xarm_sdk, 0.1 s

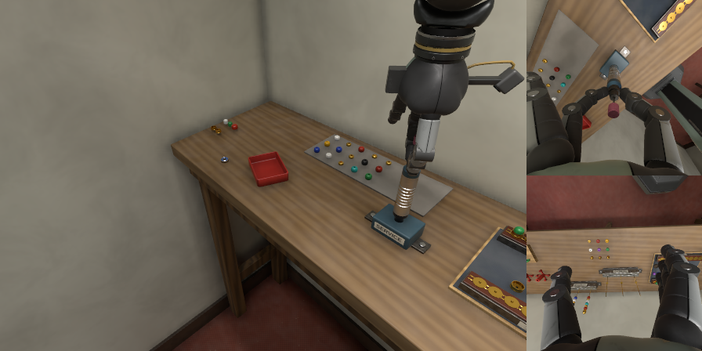R 476 -467 256, 0 0 -100, 0 100 0, 126, tips 0 -75 145, 23 74 147, 0 74 147, -23 74 147. L 627 33 157, -1 0 -100, -83 -56 0, 13, tips 0 16 145, 23 -101 131, 0 -15 147, -23 -101 131. Base. Camera 220 -122 442, 50 61 -61, 74 -67 -7
right.set_servo_cartesian([476.1, -467.2, 256.3, 179.9, -0.1, 180.0])
right.set_gripper_position(850)
right.move_thumb(0.0, -75.3, 145.1)
right.move_index(23.0, 73.6, 146.7)
right.move_middle(0.0, 73.6, 146.7)
right.move_ring(-23.0, 73.6, 146.7)
left.set_servo_cartesian([627.2, 33.0, 156.9, 179.7, 0.1, -56.1])
left.set_gripper_position(89)
left.move_thumb(0.0, 16.0, 145.2)
left.move_index(23.0, -100.6, 131.1)
left.move_middle(0.0, -14.9, 147.3)
left.move_ring(-23.0, -100.6, 131.1)
base.move(0.0, 0.0, 0.0)

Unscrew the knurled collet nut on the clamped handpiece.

right.set_servo_cartesian([476.4, -467.1, 256.2, 179.9, -0.1, 180.0])
left.set_servo_cartesian([627.2, 33.5, 156.3, 179.7, 0.2, -42.6])
left.set_gripper_position(0)
left.move_thumb(0.0, -3.1, 135.7)
left.move_index(23.0, -95.0, 135.2)
left.move_middle(0.0, 17.7, 129.2)
left.move_ring(-23.0, -95.0, 135.2)
base.move(0.1, -0.2, 0.0)
